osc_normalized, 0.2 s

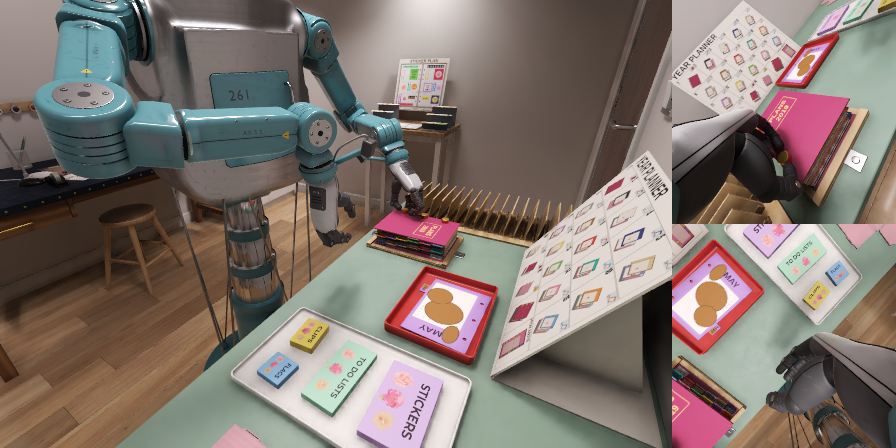R 389 3 131, -15 77 -62, 12 -61 -79, 30, tips 15 24 125, 21 70 126, 4 69 126. L 356 271 53, -1 -1 -100, -98 19 0, 16, tips 17 -25 107, 17 -68 108, 6 -44 74. Base. Camera 794 -447 427, -63 64 -44, 72 69 -2

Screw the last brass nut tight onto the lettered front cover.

[0.000, 0.000, 0.000, 0.000, 0.000, 0.000, 0.37, 0.000, 0.000, 0.000, 0.000, 0.000, 0.000, 0.000, 0.000, 0.000, -0.006, 0.011, 0.001, -0.004, -0.005, 0.670, 0.82, 0.000, -0.031, 0.000, 0.000, 0.032, 0.000, 0.000, 0.000, 0.000, 0.000, 0.000, 0.000]
